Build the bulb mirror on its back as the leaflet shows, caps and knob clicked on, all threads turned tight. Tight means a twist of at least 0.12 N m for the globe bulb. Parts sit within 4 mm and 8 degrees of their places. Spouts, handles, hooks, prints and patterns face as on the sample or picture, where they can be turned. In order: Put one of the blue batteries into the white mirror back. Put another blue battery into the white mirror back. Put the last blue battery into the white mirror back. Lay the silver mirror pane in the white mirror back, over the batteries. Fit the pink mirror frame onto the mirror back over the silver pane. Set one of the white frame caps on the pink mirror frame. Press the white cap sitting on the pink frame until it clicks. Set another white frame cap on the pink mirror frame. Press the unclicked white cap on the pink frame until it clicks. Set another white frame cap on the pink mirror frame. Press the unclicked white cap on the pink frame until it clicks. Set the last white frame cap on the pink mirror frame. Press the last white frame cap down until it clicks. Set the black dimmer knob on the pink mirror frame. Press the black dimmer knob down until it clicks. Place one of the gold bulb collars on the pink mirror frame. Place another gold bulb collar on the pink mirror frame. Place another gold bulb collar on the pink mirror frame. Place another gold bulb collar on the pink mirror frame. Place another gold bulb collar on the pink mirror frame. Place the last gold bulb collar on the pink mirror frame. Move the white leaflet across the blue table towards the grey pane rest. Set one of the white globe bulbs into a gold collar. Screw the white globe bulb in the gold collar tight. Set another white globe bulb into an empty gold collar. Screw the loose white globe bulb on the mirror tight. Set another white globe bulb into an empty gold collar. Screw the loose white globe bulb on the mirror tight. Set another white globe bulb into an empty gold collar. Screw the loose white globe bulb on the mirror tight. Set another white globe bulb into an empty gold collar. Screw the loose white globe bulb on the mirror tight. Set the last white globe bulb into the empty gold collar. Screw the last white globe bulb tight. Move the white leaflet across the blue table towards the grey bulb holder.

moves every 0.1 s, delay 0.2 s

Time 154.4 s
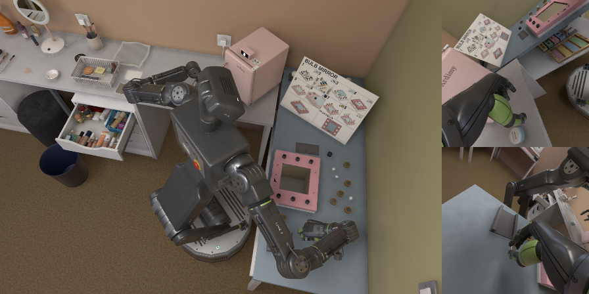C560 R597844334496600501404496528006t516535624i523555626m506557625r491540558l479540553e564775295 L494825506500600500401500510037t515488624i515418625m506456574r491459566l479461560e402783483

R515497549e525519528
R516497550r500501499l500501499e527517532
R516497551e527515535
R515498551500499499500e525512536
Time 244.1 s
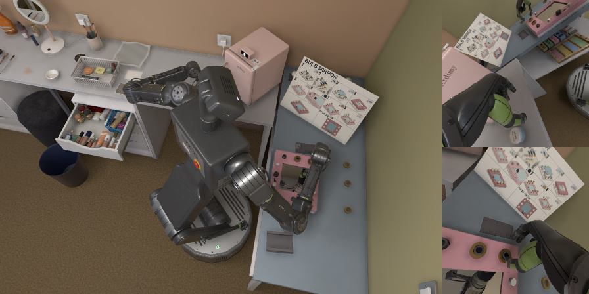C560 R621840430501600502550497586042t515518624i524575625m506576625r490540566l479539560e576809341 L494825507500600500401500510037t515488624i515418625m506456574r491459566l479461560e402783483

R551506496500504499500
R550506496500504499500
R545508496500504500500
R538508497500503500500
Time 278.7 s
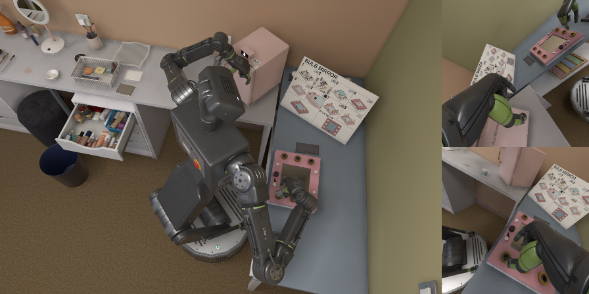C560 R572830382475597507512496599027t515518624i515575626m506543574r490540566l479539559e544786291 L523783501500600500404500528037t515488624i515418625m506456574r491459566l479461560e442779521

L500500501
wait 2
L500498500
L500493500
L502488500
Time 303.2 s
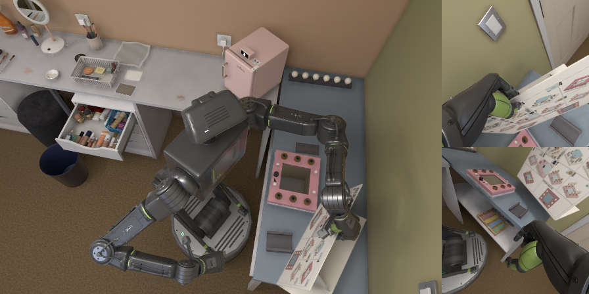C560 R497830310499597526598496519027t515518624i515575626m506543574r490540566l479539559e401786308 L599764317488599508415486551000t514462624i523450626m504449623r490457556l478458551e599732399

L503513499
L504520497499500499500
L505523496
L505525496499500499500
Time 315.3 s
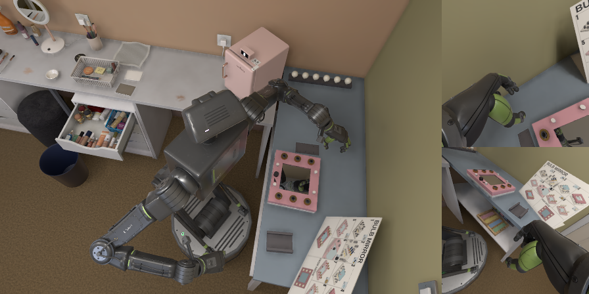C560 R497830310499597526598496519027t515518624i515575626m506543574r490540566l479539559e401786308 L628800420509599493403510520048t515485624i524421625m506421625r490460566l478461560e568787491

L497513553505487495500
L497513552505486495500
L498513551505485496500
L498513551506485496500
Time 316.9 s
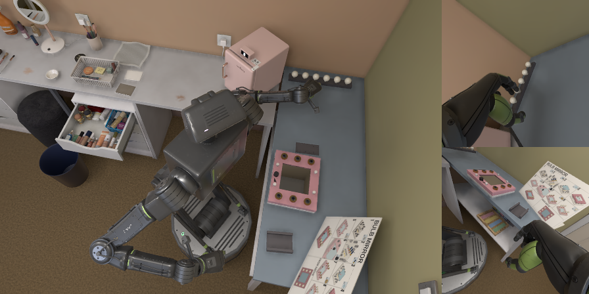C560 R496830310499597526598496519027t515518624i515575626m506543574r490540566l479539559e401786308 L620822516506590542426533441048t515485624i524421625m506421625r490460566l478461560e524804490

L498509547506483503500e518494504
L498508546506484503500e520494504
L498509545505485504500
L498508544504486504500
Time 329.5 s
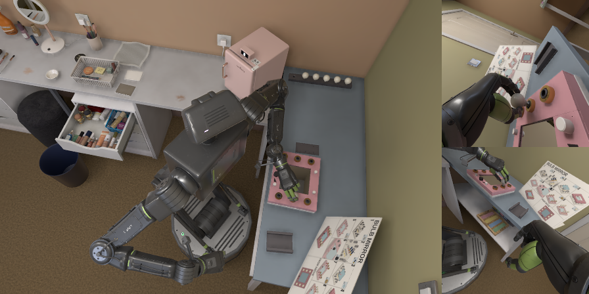C560 R496830310499597526598496519027t515518624i515575626m506543574r490540566l479539559e401786308 L587839380555575464501542591029t514473624i524430625m506428625r490457556l478458551e567787491

L504496493509485509500t500503500i500496500m500496500
L504497493511482511500t500504500i500494500m500494500
L503497494511482513500t500508500i500493500r500502503l500502504
L503497495510482513500t500508500r500501503l500501503
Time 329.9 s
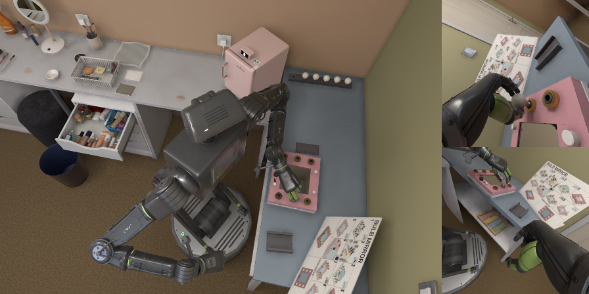C560 R496830310499597526598496519027t515518624i515575626m506543574r490540566l479539559e401786308 L588838379553582476487536593034t514476624i524428625m506427625r490457556l478458551e570790487

L503498496509482514500t501508500r500502507l501502505e506525468
L503499497508482514500t501503500r500500504e506522468
L504499498508481514500t501500500r500500504l500500502
L505499498507481515500t500498500r500500502l500500502
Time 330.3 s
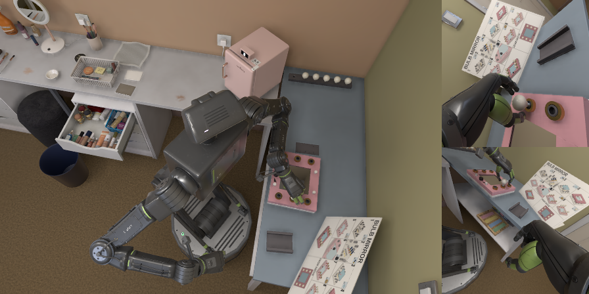C560 R496830310499597526598496519027t515518624i515575626m506543574r490540566l479539559e401786308 L588838378535594503454514588050t515486624i524422625m506422626r490459562l478460555e572801475

L505499499506482515500r500500502
L505499499504482515500r500500502
L505500500503482516500l501500502
L505501501503482516500r500501501
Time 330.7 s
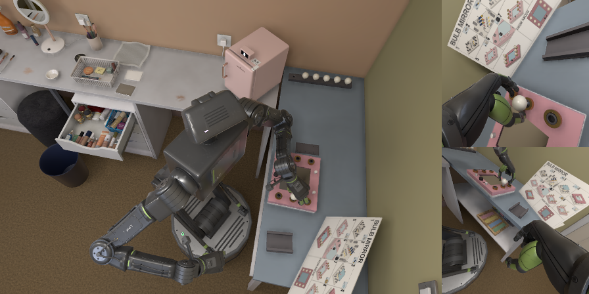C560 R496830310499597526598496519027t515518624i515575626m506543574r490540566l479539559e401786308 L589838378510598518431494572049t515485624i524421625m506422626r490459565l478461558e574809462

L505500501502482516500
L505500501501481516500
L505501501500483514500
L503501501500489509500
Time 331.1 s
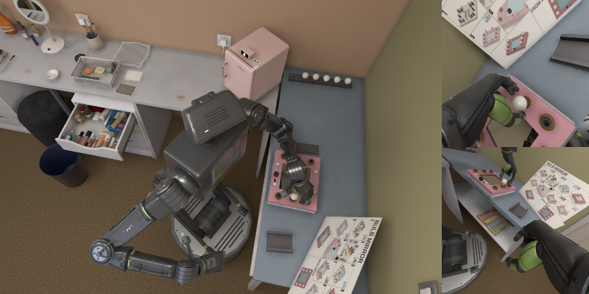C560 R496830310499597526598496519027t515518624i515575626m506543574r490540566l479539559e401786308 L589838378480596519418473551048t515485624i524421625m506422626r490460566l479461559e574813453

hold
L500499501
hold
hold
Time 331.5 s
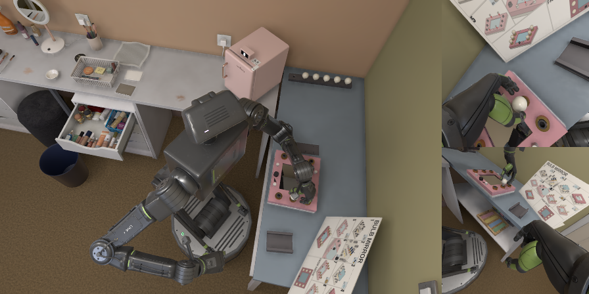C560 R497830310499597526598496519027t515518624i515575626m506543574r490540566l479539559e401786308 L590838378467593515416464539048t515485624i524421625m506422626r490460566l479461559e573815449

hold
L499499501499501500500t500488500i500512500m500512500
L498499501499503500500
L498499500500505500500t500497500i500511500m500511499
L499499500500507500500t500498499i499497500m500497499
L499500499500515500500t501492498i499498499m500498498r500500497l500500498
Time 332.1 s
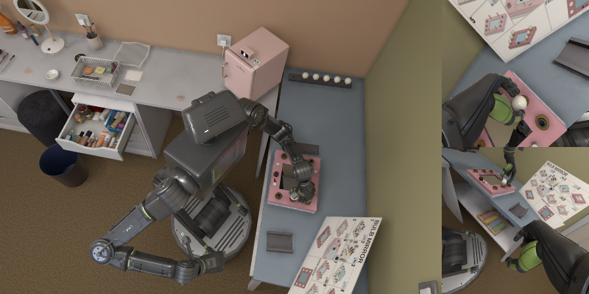C560 R496830310499597526598496519027t515518624i515575626m506543574r490540566l479539559e401786308 L589838378468593515416464541038t515481624i524428625m506428626r490460566l479461559e573815450

L498500499500526500500t501484497i499502499m500502498
L498500498500540500500t501485497i499504499r500500497l501500497
L497500498500551500500t501483496i500507499m500508499r500500497
L497500498500556500500i500508498m500509498l501499498
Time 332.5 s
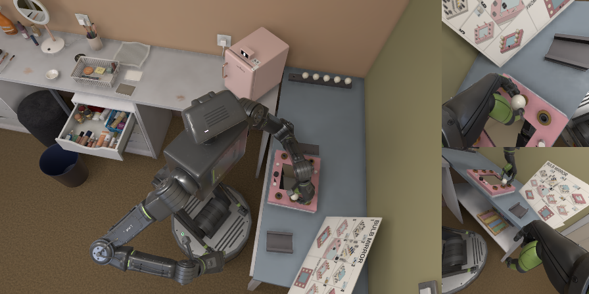C560 R496830310499597526598496519027t515518624i515575626m506543574r490540566l479539559e401786308 L588838378472593523428464560031t516476624i523431625m506431624r490460564l479461558e575812452

L496500499500558500500t500483496r500500497l500500498
L495501500500559500500l500500498
L495500501500558500500i499506499r500499497l500500498
L495500503500558500500l500499498
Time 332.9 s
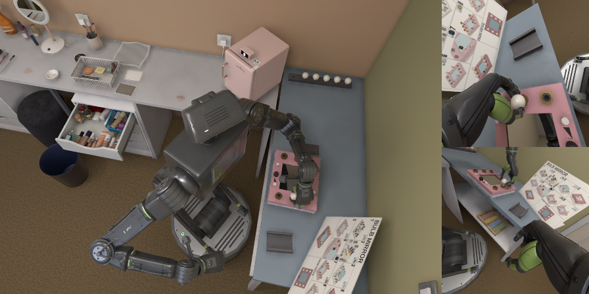C560 R497830310499597526598496519027t515518624i515575626m506543574r490540566l479539559e401786308 L588838378498593536494464593028t516476624i524432625m506432624r490460561l479460555e583805454

L495501504500558501500
L496501505500558501500r500499498l500499498
L497500505500558500500e508494489
L498500506501558500500e507494488
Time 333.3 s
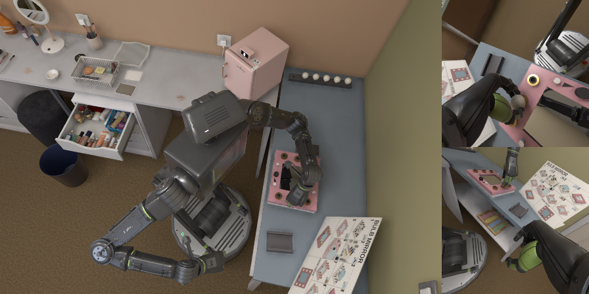C560 R497830310499597526598496519027t515518624i515575626m506543574r490540566l479539559e401786308 L587838378526593525567464565028t516476624i524433625m506433624r490459558l479459553e589799451

L499501506501559500500r499499499l500499499e511487489
L500501506501559500500e517477492
L501500507501558500500e517475493
L503500507501558500500e516474493
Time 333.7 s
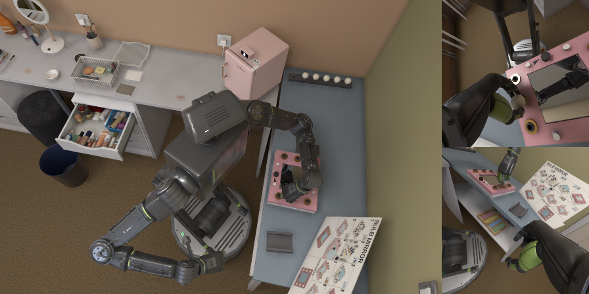C560 R497830310498597526598496519027t515518624i515575626m506543574r490540566l479539559e401786308 L587838379536593496593463491029t516476624i524433625m506433624r490458556l478459551e593795447

L504501506501558500500e514475494
L504500505501559500500e513474495
L505500504501556500500e512473496
L504501504501541500500e508480498
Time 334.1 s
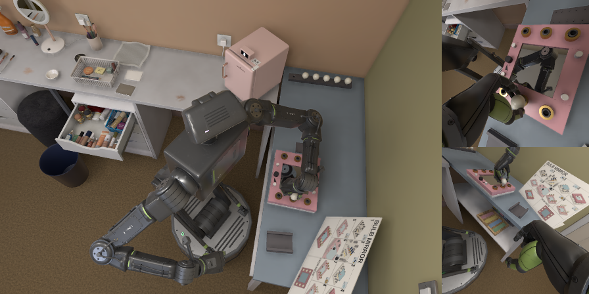C560 R497831310499597526598496519027t515518624i515575626m506543574r490540566l479539559e401786308 L587838379521593470553463424029t516477624i524433625m506433624r490458556l478458551e600784444

L502500503501526500500e505487499
L501500503501513500500
hold
hold
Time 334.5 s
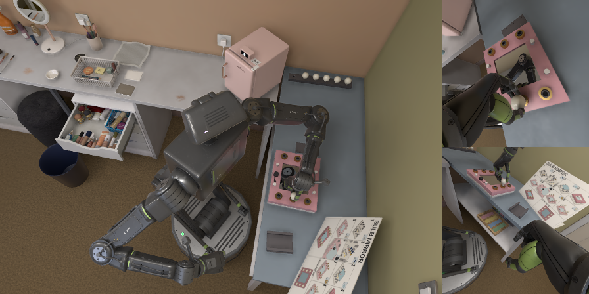C560 R496831310499597526598496519027t515518624i515575626m506543574r490540566l479539559e401786308 L588838379499593464498464407029t516477624i524433625m506433624r490458556l478458551e604775443

L500500503500498499500t500486497i499503499m500504499r500499500
L500500502500496499500t500495499i500501500m500501500r500499500
L499500501500489500500t500501500i500499500m500499500r500501500
L498500500500480500500t500503500i500497500m500497500r500501500
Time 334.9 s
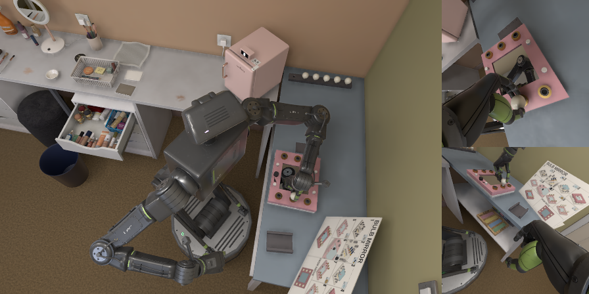C560 R497831310499596526598496519027t515518624i515575626m506543574r490540566l479539559e401786308 L588838379498593464495464407029t516477624i523433625m506433624r490458556l478458551e604775443

L497500499500466500500t500504500i500495500m500495500
L497500499500454499500t500504500i500493500m500494500r500501504l500502504
L496500498499449500500t500502500m500495500l500501503
L496499498499448500500r500501507l501502505e497505505
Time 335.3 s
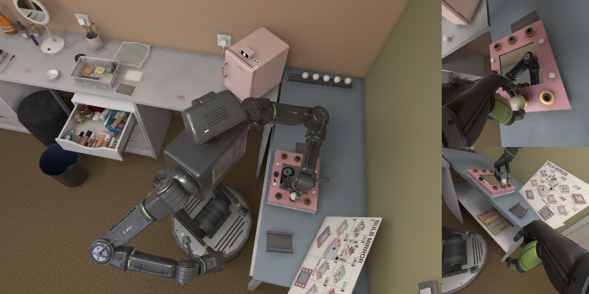C560 R497830310499597526598496519027t515518624i515575626m506543574r490540566l479539559e401786308 L587838379509593465523464410035t516481624i523430625m506430625r490458556l478458551e603777442

L497499498500448500500m500498501l501501502e498503507
L498499497500448500500t499499500r500500504l500500502
L498499496499448500500r500500502l500500502
L499500496499448500500r500500502
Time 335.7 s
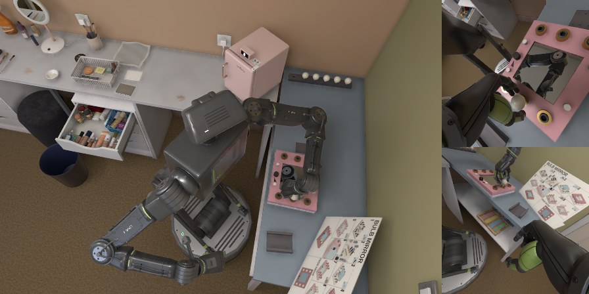C560 R497830310499597526598496519027t515518624i515575626m506543574r490540566l479539559e401786308 L587838379531593482580464451043t516483624i523425625m506425625r490460563l478460556e602779444

L500500497499448500500
L500499497499448500500r500500501l501500502
L501499497500448500500
L503499497500448500500e497499512
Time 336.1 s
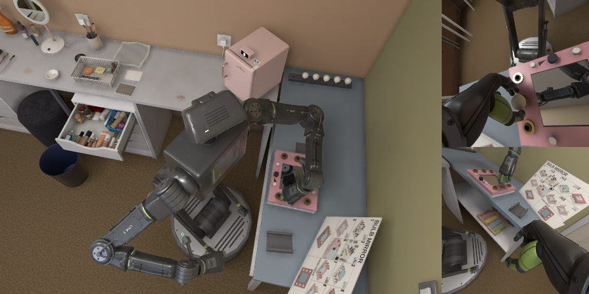C560 R497830310499597526598496519027t515518624i515575626m506543574r490540566l479539559e401786308 L587838378535593508591464522042t515482624i523425625m506424626r490460565l478460557e600782449

L503499497499448500500
L503499498499447500500l500501501
L503500499500448500500
L504499500500447500500
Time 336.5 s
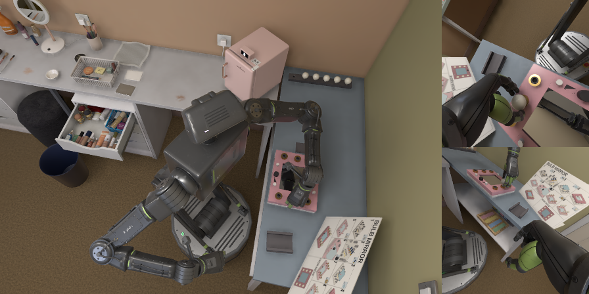C560 R497830310499597526598496519027t515518624i515575626m506543574r490540566l479539559e401786308 L587838377519593531549464580042t515482624i523425625m506424626r490460566l479460559e598782454

L504499501499448500500
L504499501499448500500
L504499502500448500500
L503499502500450500500
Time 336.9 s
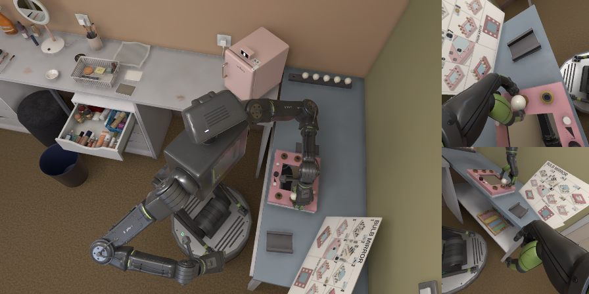C560 R497830310499597526598496519027t515518624i515575626m506543574r490540566l479539559e401786308 L588838377492593535478464591042t515482624i523425625m506424626r490460566l479461560e596784458

L502499502500462500500e498506496
L502499502500475500500
L501499501500488500500
hold
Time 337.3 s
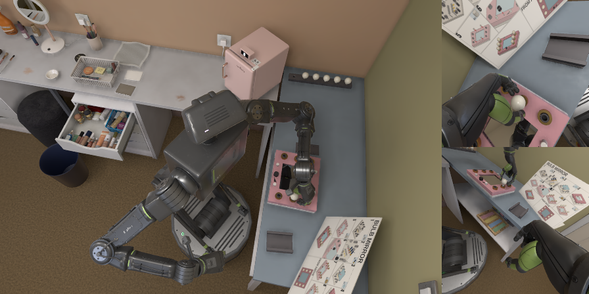C560 R497830310499597526598496519027t515518624i515575626m506543574r490540566l479539559e401786308 L588838378472593523428464559042t515482624i523425625m506424626r490460566l479461560e594788457

hold
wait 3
L499500500
hold
hold
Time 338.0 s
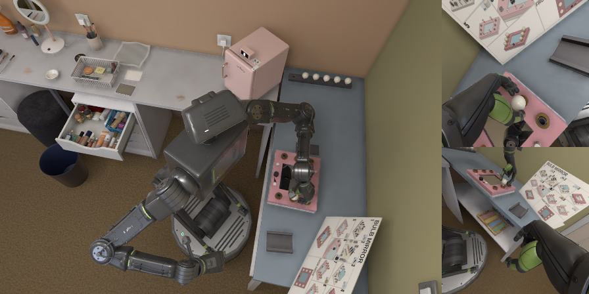C560 R497830310499597526598496519027t515518624i515575626m506543574r490540566l479539559e401786308 L589838378469593518419464547042t515482624i523425625m506424626r490460566l479461560e594789457

hold
L499499501t500489500i500510501m500511500
L499499501500502500500t501495499i500501500m500503499l500500499
L500499501500504500500t500497500i500503500m500504500
L501499500500508500500t500497499i500502499m500502499
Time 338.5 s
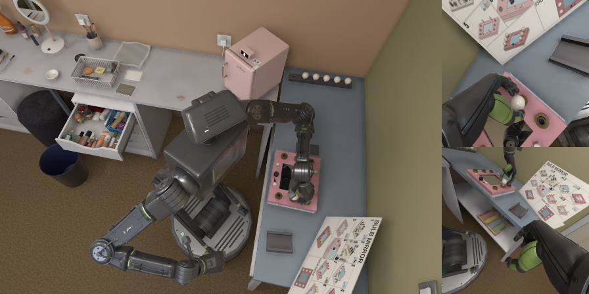C560 R497830310499597526598496519027t515518624i515575626m506543574r490540566l479539559e401786308 L588838377469593518419464547038t515480624i524427625m506427626r490460566l479461560e594789457

L500499499500516500500t500490498i500508499m500507499r500500498l501499499
L499499499500525500500t501483496i499510498m499509497r500500497l501499497
L497500499500539500500t501481495i499508498m499509497r500500497
L496500499500550500500t500487497i499504499m500506498r500500497l501500497
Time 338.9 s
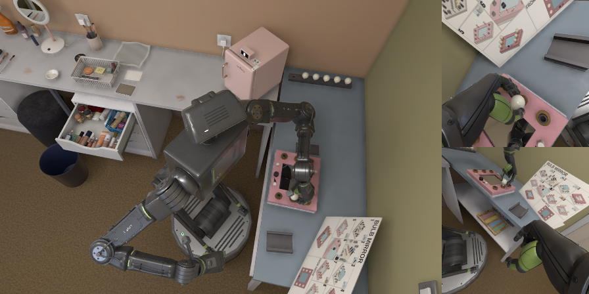C560 R496830310499597526598496519027t515518624i515575626m506543574r490540566l479539559e401786308 L588838378472593523427464558030t516477624i524432625m506431625r490460565l478461559e594788457

L496499499500555500500t500485497i499505499r500500497
L495500500500557500500t500483496i499506499m500507498l500500498
L495500500500557500500t500481495i499507498m500508497r500500497l500500498
L495500501500557500500l500500498
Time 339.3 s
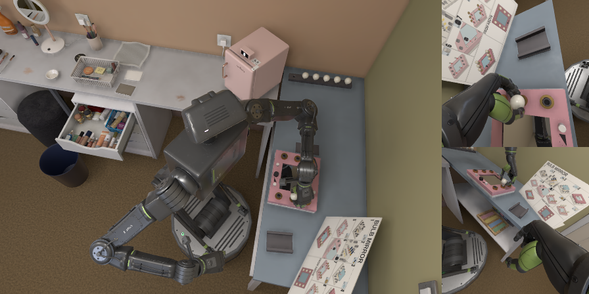C560 R497830310499597526598496519027t515518624i515575626m506543574r490540566l479539559e401786308 L587838377493593535480464591028t516476624i523433625m506432625r490460561l479460555e596784458

L496500502500557500500r500499497l500499498
L497500503500557500500l500499498
L497500503500557500500
L497500504501557500500t499481495r500499499l500499499
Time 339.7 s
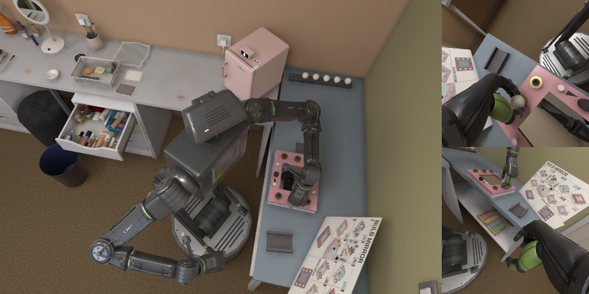C560 R497830310499597526598496519027t515518624i515575626m506543574r490540566l479539559e401786308 L587838378522593529555464575028t516476624i523434625m506433625r490460558l479460553e599782454

L498500504501558500500
L499500504501557501500
L500499505501557501500m500507498r499499499
L500499505501558500500
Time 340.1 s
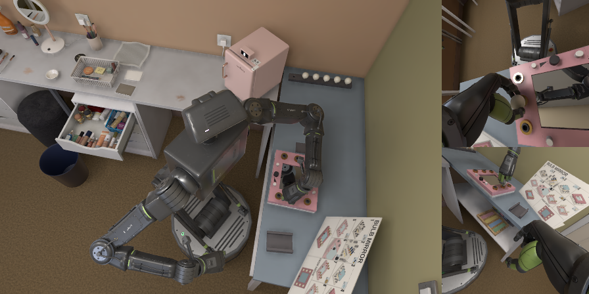C560 R497830310498597526598496519027t515518624i515575626m506543574r490540566l479539559e401786308 L587838379536593503593463508028t517476624i523434625m506433625r490458557l478459551e601781448

L501500504501557500500
L502500504501557500500e505491492
L502499503500557500500
L503499502501554499500
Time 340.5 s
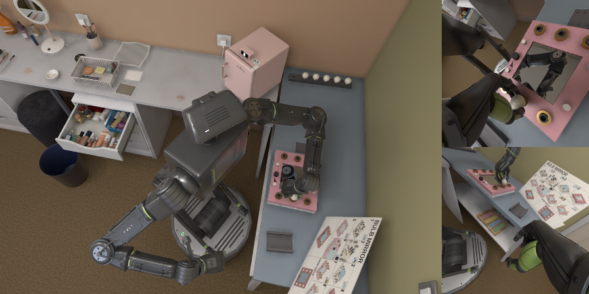C560 R497830310498597526598496519027t515518624i515575626m506543574r490540566l479539559e401786308 L587838379526593475568464436028t517476624i523434625m506433625r490458556l478459551e602779444

L502499502501541499500t497482495
L500499502501526500500
L499499502501513500500
hold
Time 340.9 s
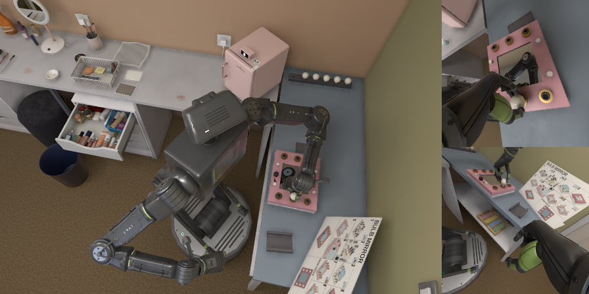C560 R497830310498597526598496519027t515518624i515575626m506543574r490540566l479539559e401786308 L588838379502593464506464407028t517476624i523434625m506432625r489458556l478459551e604775442

hold
L499499501500500500500
hold
hold
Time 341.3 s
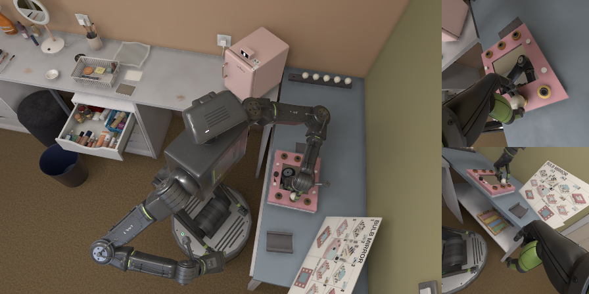C560 R497830310498597526598496519027t515518624i515575626m506543574r490540566l479539559e401786308 L588838379498593464496464407028t516476624i523434625m506432625r489458556l478459551e604774442

hold
L499499501500500500500
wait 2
L499499501
Lt499483496
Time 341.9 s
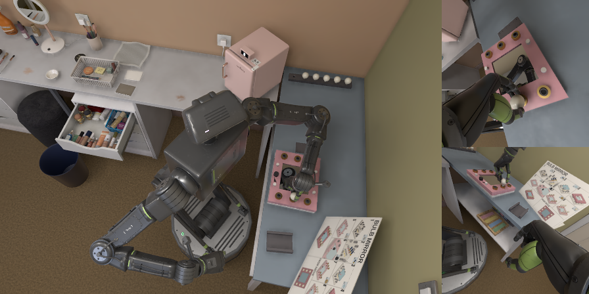C560 R497830310498597526598496519027t515518624i515575626m506543574r490540566l479539559e401786308 L588838379497593464496464407028t515476624i523433625m506432625r489458556l478459551e604774442

Lt499492499i500503500m500504499
L498499502500498499500t500501500i500499500m500499500
L497499502500493499500t500502500i500498500m500498500
L497499502500485500500t500504500i500496500m500496500
L496499501500471500500t499505500i500494500m500494500r500501502l500501501
L496500500499456500500i500494500r500501504l500501503
L496500499499447500500t500502500r501503505
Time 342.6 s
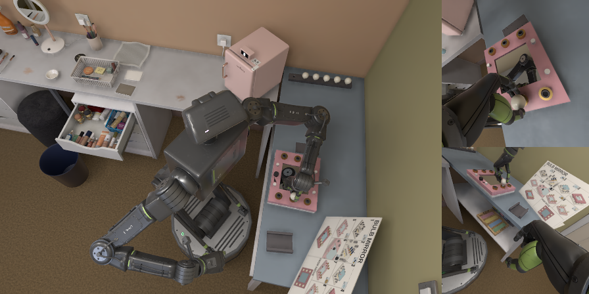C560 R497830310499597526598496519027t515518624i515575626m506543574r490540566l479539559e401786308 L587838379502593464506464407034t516479624i524431625m506429625r489458556l478459551e604775442

L497499499500444500500r500501506l501501505
L497499498500444500500t500499500
L498500497500444500500r500499503l500500503e497504509
L498500496499445500500r500500502l500500502
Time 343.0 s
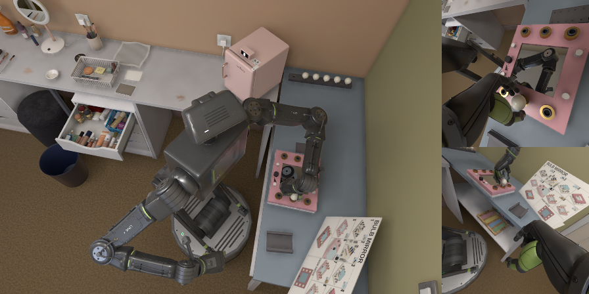C560 R497830310499597526598496519027t515518624i515575626m506543574r490540566l479539559e401786308 L587838379526593475567464435043t515483624i524425625m507425625r490460562l478460555e602779443

L499499496499445500500r500500502
L500499497499444500500
L501499497500444500500l501500501
L502499497500444500500e497500514
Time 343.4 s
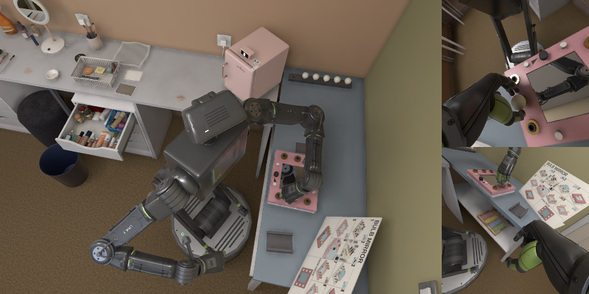C560 R497830310499597526598496519027t515518624i515575626m506543574r490540566l479539559e401786308 L586838378536593502593464506042t515482624i524425625m507425625r490460565l478460558e601781448

L502499497499444500500
L503499498499444500500
L503499498499444500500
L504499499500445500500
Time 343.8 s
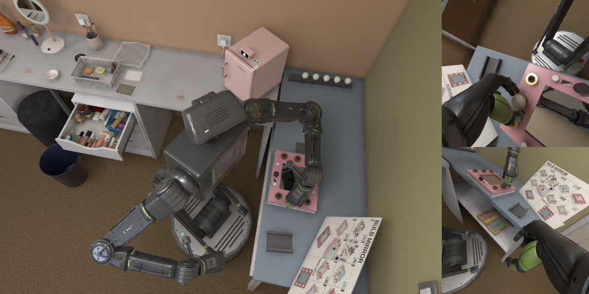C560 R497830310499597526598496519027t515518624i515575626m506543574r490540566l479539559e401786308 L587838378522593528557464574042t515482624i524425625m507425625r490460566l479460559e599782454

L504499500500444500500
L504499501500444500500
L504499502499444500500
L503499502499453500500e496507499
